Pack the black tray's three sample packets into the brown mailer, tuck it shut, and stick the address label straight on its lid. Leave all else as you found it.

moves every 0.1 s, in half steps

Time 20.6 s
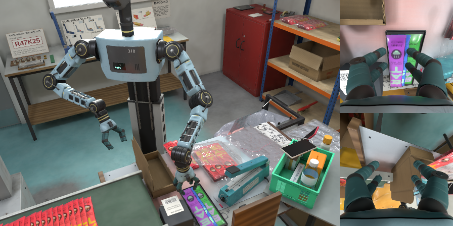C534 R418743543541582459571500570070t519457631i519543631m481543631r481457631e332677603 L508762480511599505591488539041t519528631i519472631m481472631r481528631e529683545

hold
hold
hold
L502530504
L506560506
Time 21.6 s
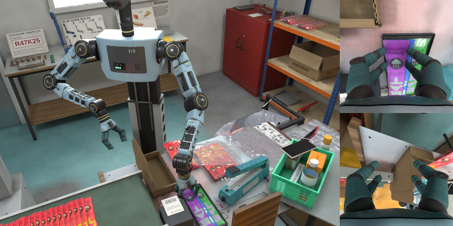C534 R418743544541582459571500570070t519457631i519543631m481543631r481457631e332677603 L509774481512599505591487538041t519528631i519472631m481472631r481528631e524685543

hold
hold
L500500502t500497500i500504500m500504500r500496500
L500502500t500496500
Lt500495500
Lt500496500i500504500m500504500r500496500
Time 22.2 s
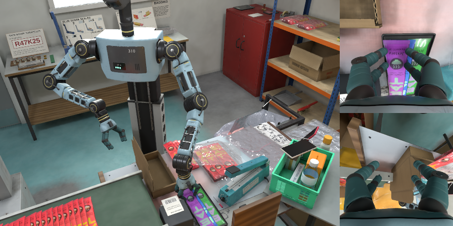C534 R418743544541582459571500570070t519457631i519543631m481543631r481457631e332677603 L509774481512599505591487538034t519525631i519475631m481475631r481525631e523685543

Lt500501500i500504500
Lt500499500i500500501m500499500r500500501
Lt500496499i500505499m500505499r500495499
Lt500492498i500510497m500510497r500489497
L502496502t500490497i500513496m500513496r500486496
L502484502
L500466506500500502500
L497446512498500506500
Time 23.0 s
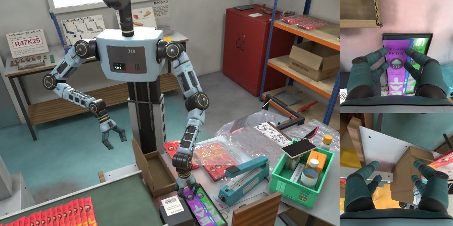C534 R418743543541582459571500570070t519457631i519543631m481543631r481457631e332677603 L509771481511599505591488539034t519525631i519475631m481475631r481525631e525685544

L495430518495500512500t500491498m500513497
L493418522493500516500
L493420524493500516500
L493432522495500514500
L495452516498500510500
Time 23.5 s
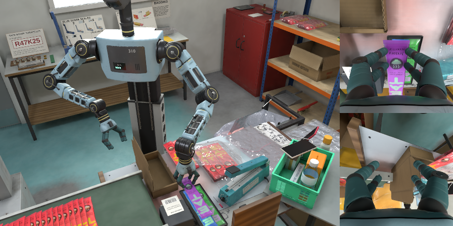C534 R419743544541582459571500570070t519457631i519543631m481543631r481457631e332677603 L508756485502600500592498539034t519525631i519475631m481475631r481525631e538682551

hold
hold
hold
hold
L470498535500500502500
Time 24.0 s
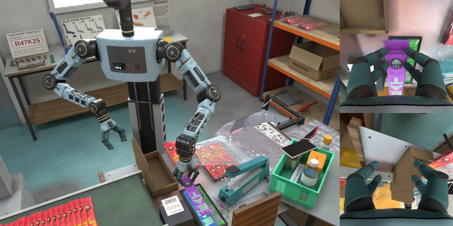C534 R419743543541582459571500570070t519457631i519543631m481543631r481457631e332677603 L507754486500600500592500539034t519525631i519475631m481475631r481525631e540681552

L439498569e511506525
L415498594
L407498604
L403500605
L403500607
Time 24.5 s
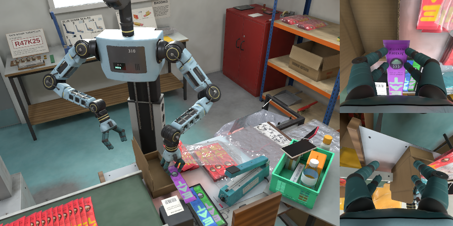C534 R419743544541582459571500570070t519457631i519543631m481543631r481457631e332677603 L490754504500600500592500539034t519525631i519475631m481475631r481525631e541683559

L405500606
L405500606502498500500
L405500606
L405502604
L411514598
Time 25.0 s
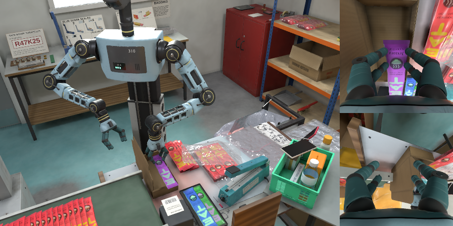C534 R418743544541582459571500570070t519457631i519543631m481543631r481457631e332677603 L470754526500600500592500540034t519525631i519475631m481475631r481525631e536690565

L422534586
L445562561
L470584535
L489588516
L498580506
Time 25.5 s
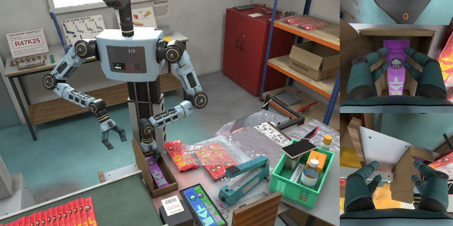C534 R418743544541582459571500570070t519457631i519543631m481543631r481457631e332677603 L461768536500600501592499540034t519525631i519475631m481475631r481525631e527695569

L502558502
L502538502
hold
hold
hold
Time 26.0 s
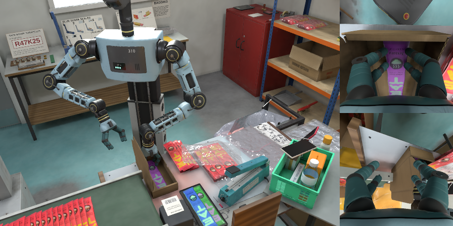C534 R418743544541582459571500570070t519457631i519543631m481543631r481457631e332677603 L461775536500600501592500540034t519525631i519475631m481475631r481525631e525696570

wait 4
L502500500
hold
hold
Lt500492498i500512497m500512497r500488497
Lt500496499i500506498m500506498r500494498
Lt500501500i500499500m500499500r500501500
Lt500503500i500497500m500497500r500503500
hold
hold
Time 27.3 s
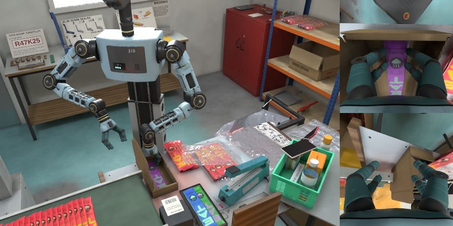C534 R418743544541582459571500570070t519457631i519543631m481543631r481457631e332677603 L461775535500600501592500540038t519527631i519473631m481473631r481527631e525696570

L500484502
L500454502
L508428492
L523410477500500498500
L544422454
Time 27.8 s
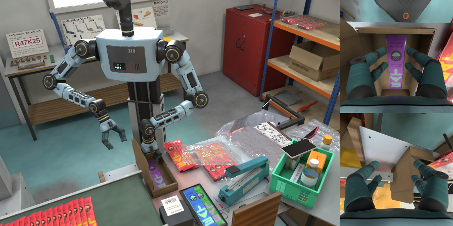C534 R418743544541582459571500570070t519457631i519543631m481543631r481457631e332677603 L463765534500600500592500540040t519528631i519472631m481472631r481528631e529695569

L565450429502500496500
L582476410502500494500
L589492400502500492500
L591496396502502494500
L593498398502502494500
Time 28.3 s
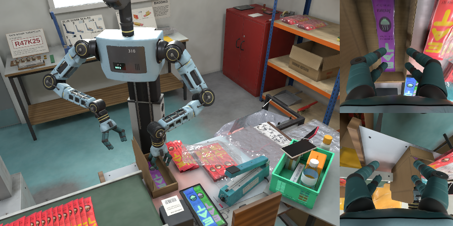C534 R418743543541582459571500570070t519457631i519543631m481543631r481457631e332677603 L478759516504600502592496539040t519528631i519472631m481472631r481528631e535689562

L593496398502500494500
L593496398502500494500
L591496398500500494500
L591498398500500494500
L591500396500500494500
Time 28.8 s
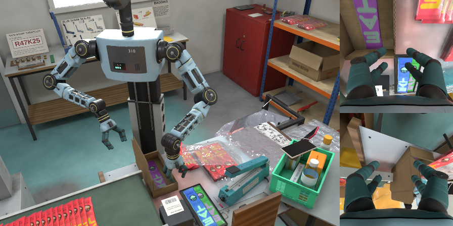C534 R418743544541582459571500570070t519457631i519543631m481543631r481457631e332677603 L498759495507600504592492539040t519528631i519472631m481472631r481528631e536684553

L589504396500500494500
L579506406
L562508421
L543512444
L523518471
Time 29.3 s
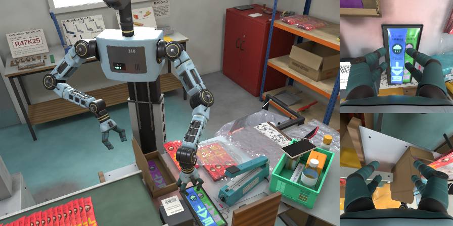C534 R419743543541582459571500570070t519457631i519543631m481543631r481457631e332677603 L513761476509599505592489539040t519528631i519472631m481472631r481528631e530681542

L510518490
hold
hold
L500502502
hold
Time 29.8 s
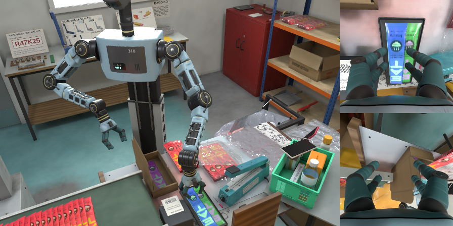C534 R419743544541582459571500570070t519457631i519543631m481543631r481457631e332677603 L515763475510599505592489539040t519528631i519472631m481472631r481528631e528681541

hold
L504532502
L506560502
L506568504
L504552504
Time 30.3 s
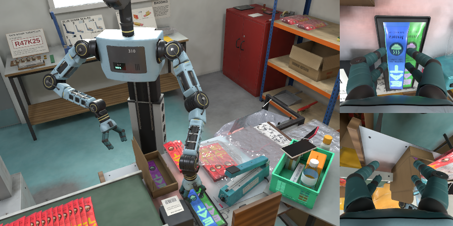C534 R419743544541582459571500570070t519457631i519543631m481543631r481457631e332677603 L515771475510599505592489539040t519528631i519472631m481472631r481528631e523682539

L502530502
hold
hold
hold
hold
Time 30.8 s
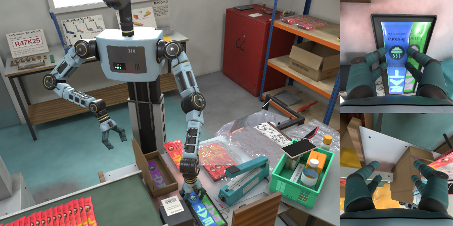C534 R418743544541582459571500570070t519457631i519543631m481543631r481457631e332677603 L516775475510599504592489539040t519528631i519472631m481472631r481528631e520682538

L500500502500498500500
hold
hold
L502500502500500500500t500500501
Lt500496500i500505500m500505500r500496500
L500502502t500495500
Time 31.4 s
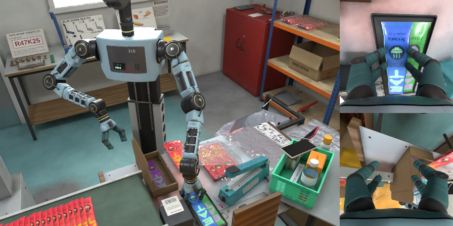C534 R418743544541582459571500570070t519457631i519543631m481543631r481457631e332677603 L516775475510599505591489539037t519527631i519474631m481474631r481527631e520682538

Lt500495500r500496500
Lt500498500i500504500m500505500r500496500
Li500503500m500503500r500497500
L502504504t500495498i500508498m500508498r500492498
Lt500491497i500513496m500513496r500487496
Li500514496m500514496r500486496
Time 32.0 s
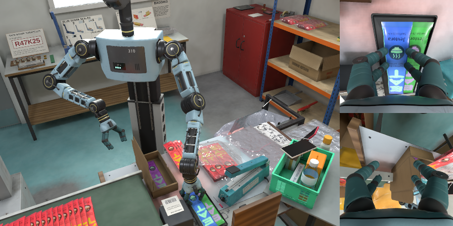C534 R418743544541582459571500570070t519457631i519543631m481543631r481457631e332677603 L516775475510599504591489539034t519526631i519475631m481476631r481526631e520682538

hold
L502498502
L502488502
L500470504500500502500
L498448510498500506500
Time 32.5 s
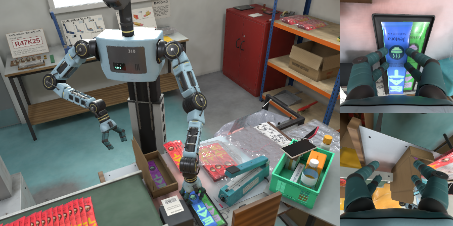C534 R418743543541582459571500570070t519457631i519543631m481543631r481457631e332677603 L516772475510599504591489539034t519526631i519475631m481475631r481526631e522682539

L495430518496500510500
L493416524495500512500
L493416526495500514500
L493426522497500514500
L495446518498500510500
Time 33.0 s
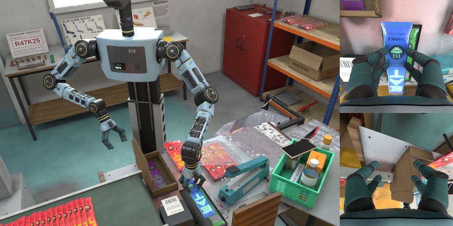C534 R419743544541582459571500570070t519457631i519543631m481543631r481457631e332677603 L514757479502600500592498539034t519526631i519475631m481475631r481526631e536681548

L498468510
L500484506
hold
hold
hold
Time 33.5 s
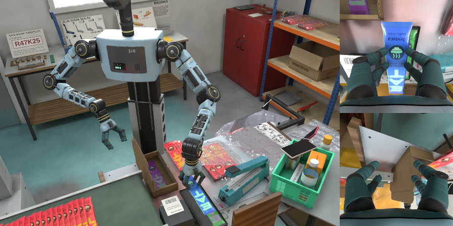C534 R419743543541582459571500570070t519457631i519543631m481543631r481457631e332677603 L514754479500600500592500539034t519526631i519475631m481475631r481526631e539679549

L466498534
L435500565
L412500592
L403500599
L401500603
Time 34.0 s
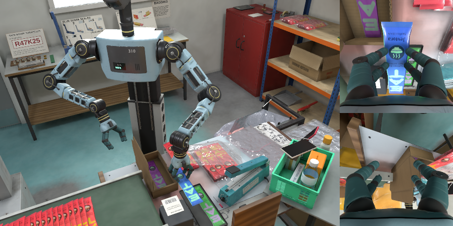C534 R419743544541582459571500570070t519457631i519543631m481543631r481457631e332677603 L500754494501600500592500539034t519526631i519475631m481475631r481526631e541682555

L399500601502500502500
L399500601
L399500601
L399500601
L401500601
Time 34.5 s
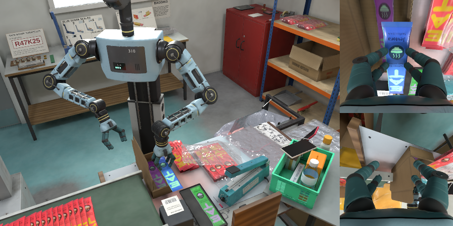C534 R418743544541582459571500570070t519457631i519543631m481543631r481457631e332677603 L479754514500600500592500539034t519526631i519475631m481475631r481526631e538687561

L405510598
L412524588
L437554565
L462578540
L485586519
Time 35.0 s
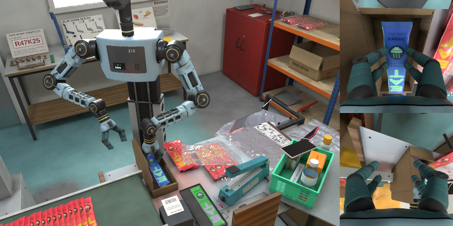C534 R418743544541582459571500570070t519457631i519543631m481543631r481457631e332677603 L464763528500600501592500540034t519526631i519475631m481475631r481526631e529694566

L498580508
L502558502
L502538500
hold
hold
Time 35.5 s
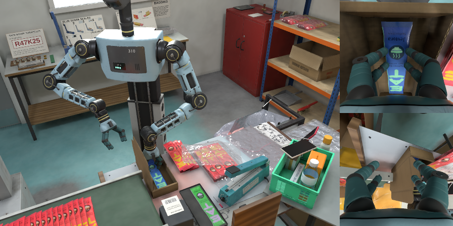C534 R418743544541582459571500570070t519457631i519543631m481543631r481457631e332677603 L464773529500600501592500540034t519526631i519475631m481475631r481526631e526695567

L502502502
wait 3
Lt500492498i500512496m500512496r500488497
Lt500496499i500506498m500506498r500493498
Lt500501500i500499500m500499500r500500499
Lt500503500i500497500m500497500r500502500
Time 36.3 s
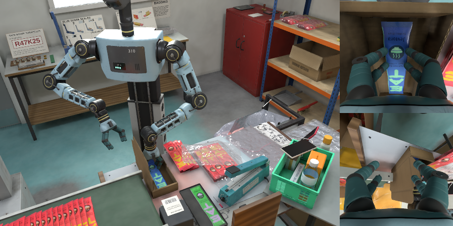C534 R418743544541582459571500570070t519457631i519543631m481543631r481457631e332677603 L464774529500600501592500540034t519526631i519475631m481475631r481526630e526695567

Li500496500m500496500r500503500
Li500497500r500503501
L500484502m500498500
L500456502r500501500
L510430492
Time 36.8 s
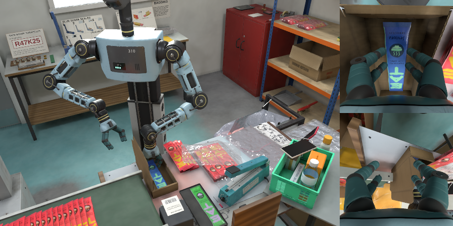C534 R418743544541582459571500570070t519457631i519543631m481543631r481457631e332677603 L464770529499600500592500539040t519528631i519472631m481472631r481528631e527695567

L529416477
L554428457
L579456440
L596480424
L604492419
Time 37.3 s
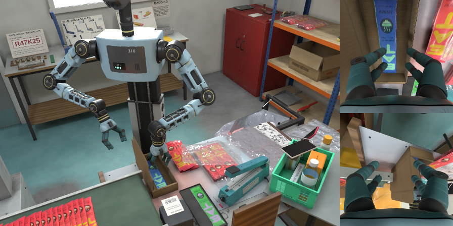C534 R418743544541582459571500570070t519457631i519543631m481543631r481457631e332677603 L477759518499600501592500539040t519528631i519472631m481472631r481528631e536689564

L606496417
L606498417
L606498417
L606496415
L606498417
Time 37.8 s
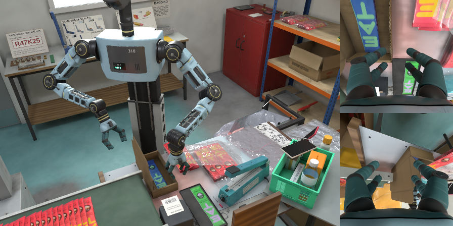C534 R419743544541582459571500570070t519457631i519543631m481543631r481457631e332677603 L500759500499600501592500539040t519528631i519472631m481472631r481528631e543682560

L604498417
L604500417
L604506419
L594510426
L577512440
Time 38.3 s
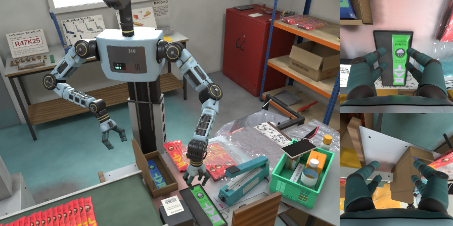C534 R419743543541582459571500570070t519457631i519543631m481543631r481457631e332677603 L521760483499600501592500539040t519528631i519472631m481472631r481528631e542679552

L554516459
L529520479
L510520494
hold
hold
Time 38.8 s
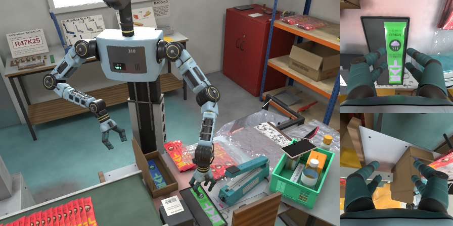C534 R419743544541582459571500570070t519457631i519543631m481543631r481457631e332677603 L526764479499600501592500539040t519528631i519472631m481472631r481528631e539679548

hold
hold
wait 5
L494532502
L490562502500502500500
L490570502
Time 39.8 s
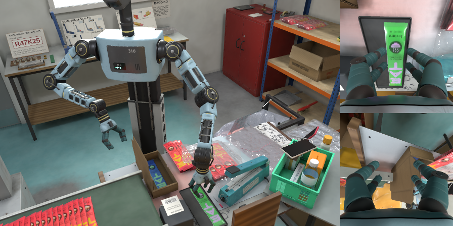C534 R419743544541582459571500570070t519457631i519543631m481543631r481457631e332677603 L525769479500600501592500539040t519528631i519472631m481472631r481528631e536681547

L494552500
L498530502
hold
hold
hold
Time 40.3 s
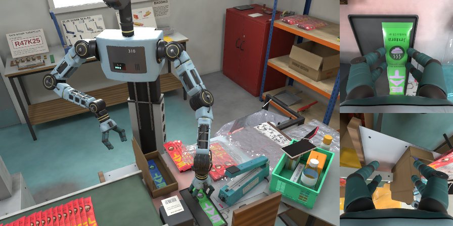C534 R419743544541582459571500570070t519457631i519543631m481543631r481457631e332677603 L525775479500600501592500539040t519528631i519472631m481472631r481528631e531683545

hold
Lt500496500i500505500m500505500r500496500
L500502502
Lt500496500i500505500m500505500
Lt500501500i500505500m500505500r500501500
Lm500505500
